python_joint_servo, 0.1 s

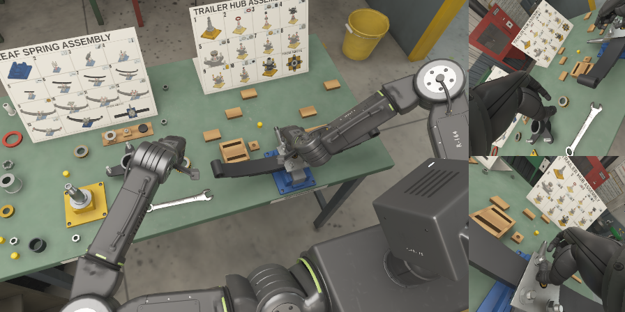R joints 111 14 -124 118 53 -71 120, 478 -7 116, 8 0 -100, 99 -6 8, 14, tips 14 21 90, 14 58 92, 5 37 62, -9 34 55, -18 33 49. L joints 132 85 -123 123 89 -60 15, 453 308 233, 1 0 -100, -91 42 -1, 6, tips 12 -26 104, 13 -52 105, 5 -36 63, -8 -34 56, -18 -33 50. Torso joints 711. Base. Camera 38 318 988, 45 -17 -88, -30 -95 3
right.servo_j([1.934, 0.242, -2.156, 2.055, 0.920, -1.240, 2.093])
right.gripper.move(0.014)
right.move_thumb(0.014, 0.021, 0.090)
right.move_index(0.014, 0.058, 0.092)
right.move_middle(0.005, 0.037, 0.062)
right.move_ring(-0.009, 0.034, 0.055)
right.move_little(-0.018, 0.033, 0.049)
left.servo_j([2.309, 1.476, -2.139, 2.149, 1.551, -1.042, 0.264])
left.gripper.move(0.006)
left.move_thumb(0.012, -0.026, 0.104)
left.move_index(0.013, -0.052, 0.105)
left.move_middle(0.005, -0.036, 0.063)
left.move_ring(-0.008, -0.034, 0.056)
left.move_little(-0.018, -0.033, 0.050)
torso.move(0.711)
base.move(0.000, 0.000, 0.000)

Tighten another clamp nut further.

right.servo_j([1.958, 0.288, -2.163, 2.089, 0.887, -1.170, 2.011])
right.move_little(-0.018, 0.033, 0.050)
left.servo_j([2.309, 1.476, -2.139, 2.150, 1.551, -1.043, 0.266])
left.move_thumb(0.012, -0.026, 0.105)
left.move_index(0.012, -0.052, 0.105)
left.move_middle(0.005, -0.036, 0.062)
left.move_ring(-0.008, -0.034, 0.055)
left.move_little(-0.017, -0.033, 0.050)
